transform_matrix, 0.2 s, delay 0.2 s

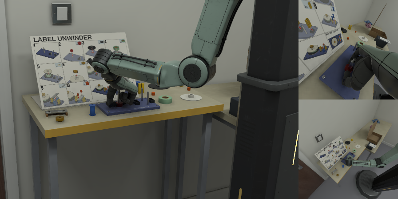R 553 75 861, 30 0 -95, 0 -100 0, 13, tips 22 34 129, 24 78 131, 9 54 76, -14 52 67. Base. Camera -688 893 1372, 75 -59 -31, -61 -79 4
matrix: 0.954 0.000 0.299 0.553 0.001 -1.000 -0.003 0.075 0.299 0.003 -0.954 0.861; gripper: 0.013; thumb: 0.022 0.034 0.129; index: 0.024 0.078 0.131; middle: 0.009 0.054 0.076; ring: -0.014 0.052 0.067
base: 0.000 0.000 0.000

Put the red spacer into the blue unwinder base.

matrix: 0.955 0.000 0.297 0.553 0.001 -1.000 -0.003 0.074 0.297 0.003 -0.955 0.860; gripper: 0.023; thumb: 0.023 0.025 0.129; index: 0.023 0.085 0.131; middle: 0.009 0.054 0.080; ring: -0.014 0.051 0.070
base: 0.000 0.000 -0.001
